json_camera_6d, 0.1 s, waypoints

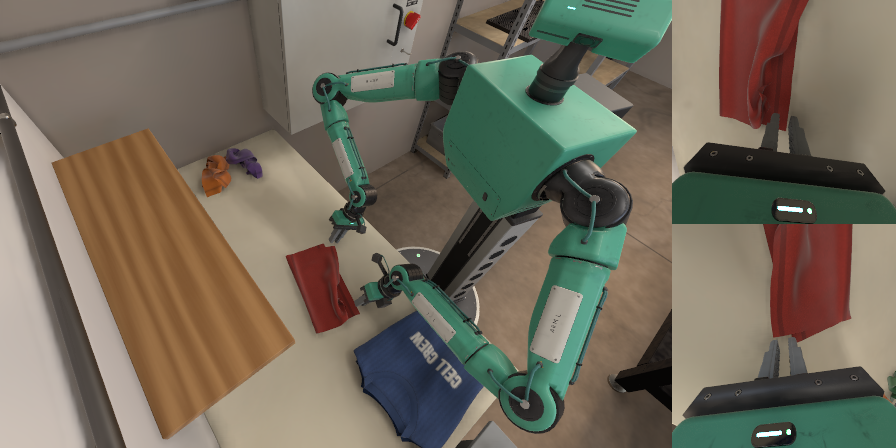R -5 55 1142, -45 70 55, -80 -5 -59, 14. L 80 250 1009, -55 50 67, 80 6 60, 15. Base. Camera 1776, 5 -58 -81
{"right": {"position": [-0.005, 0.055, 1.142], "rotation": [0.389, 0.713, -0.584, -0.804, -0.047, -0.593], "gripper": 0.014}, "left": {"position": [0.080, 0.250, 1.009], "rotation": [-0.259, -0.864, 0.432, 0.797, 0.062, 0.601], "gripper": 0.015}, "base": [0.000, 0.000, 0.000]}

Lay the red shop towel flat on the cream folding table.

{"right": {"position": [0.005, 0.043, 1.133], "rotation": [0.380, 0.717, -0.585, -0.850, 0.022, -0.526], "gripper": 0.014}, "left": {"position": [0.089, 0.236, 1.001], "rotation": [-0.274, -0.867, 0.416, 0.844, -0.010, 0.536], "gripper": 0.015}, "base": [0.000, 0.000, -0.001]}
